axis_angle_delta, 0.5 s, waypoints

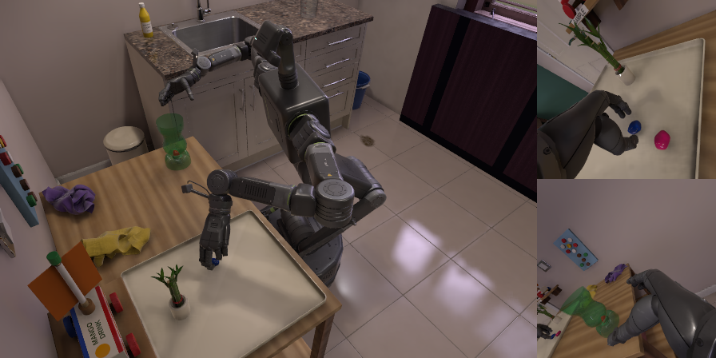R 432 -261 153, 17 95 -27, 98 -17 3, 96, tips 15 -12 123, 21 104 125, 4 107 125, -13 107 122, -28 103 103. L 453 445 42, 2 4 -100, -50 -86 -5, 41, tips 15 -19 124, 24 -75 125, 6 -76 125, -10 -40 66, -21 -39 60. Base. Camera 499 1083 921, -23 -69 -68, -95 32 0

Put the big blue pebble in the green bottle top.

right position: 0.0 0.0 0.0; rotation: 0.17 0.98 0.06 0.1; thumb: 0.0 0.0 0.0; index: 0.0 0.2 0.0; middle: 0.0 0.0 0.0; ring: 0.0 -0.1 0.0; little: 0.0 0.2 0.0
left position: 0.0 0.0 -2.2; rotation: -0.36 -0.92 0.16 0.1; gripper: 3.5; thumb: 0.0 -0.4 0.0; index: 0.0 0.3 0.0; middle: 0.0 0.5 0.0; ring: -0.1 0.0 0.0; little: 0.1 0.0 0.0
base: 0.0 0.0 0.0
